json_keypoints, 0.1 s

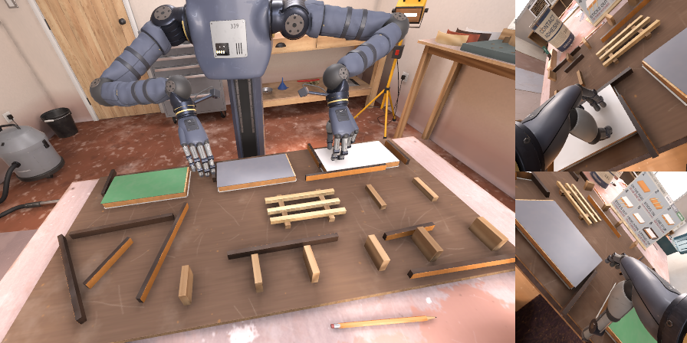R 468 -47 64, 3 -4 -100, 85 52 1, 96, tips 14 -27 114, 21 121 114, 4 122 116, -12 122 111, -28 117 92. L 389 353 49, -6 -2 -100, -97 -24 6, 39, tips 15 -20 125, 24 -74 126, 6 -74 125, -10 -40 66, -21 -39 59. Base. Camera 1029 207 482, -77 -12 -63, -11 99 -6
{"right": {"points": [464.0, -42.0, 183.9, 418.2, -76.9, 63.7, 517.0, -16.1, 64.3], "thumb": [14.0, -27.2, 113.9], "index": [21.4, 120.9, 114.5], "middle": [3.7, 121.9, 115.6], "ring": [-12.5, 122.5, 111.4], "little": [-28.3, 117.4, 92.0]}, "left": {"points": [396.0, 355.8, 169.1, 360.1, 346.2, 51.2, 417.4, 360.7, 47.5], "thumb": [14.9, -19.8, 124.6], "index": [24.1, -74.0, 125.9], "middle": [6.2, -73.9, 124.9], "ring": [-9.7, -40.1, 66.1], "little": [-21.2, -39.4, 59.5]}, "base": [0.0, 0.0, 0.000]}

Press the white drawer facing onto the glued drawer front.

{"right": {"points": [464.4, -42.2, 183.5, 418.5, -77.1, 63.4, 517.3, -16.4, 64.0], "thumb": [14.4, -28.1, 113.9], "index": [21.3, 120.4, 114.4], "middle": [3.7, 121.1, 115.5], "ring": [-12.4, 122.5, 111.4], "little": [-28.7, 117.9, 91.4]}, "left": {"points": [396.5, 355.2, 161.4, 360.8, 345.9, 43.4, 418.0, 360.3, 39.8], "thumb": [15.1, -20.3, 124.6], "index": [24.1, -73.9, 125.9], "middle": [6.2, -73.8, 125.1], "ring": [-9.7, -40.1, 65.7], "little": [-20.7, -38.7, 58.9]}, "base": [0.1, 0.0, 0.000]}
